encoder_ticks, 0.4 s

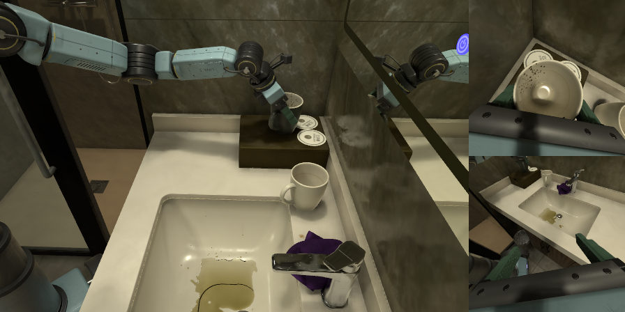R joints 46 41 -38 119 -91 72 -33, 408 -68 285, 10 78 -62, 99 -2 14, 110. L joints -2 59 30 68 -145 69 29, 331 812 142, 28 50 -82, 88 -48 1, 88. Torso joints 355. Camera 820 148 622, -57 53 -62, 68 73 0
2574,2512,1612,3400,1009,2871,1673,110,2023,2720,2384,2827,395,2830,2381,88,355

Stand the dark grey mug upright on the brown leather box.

2574,2513,1612,3401,1010,2871,1673,110,2026,2720,2379,2822,396,2831,2380,107,355
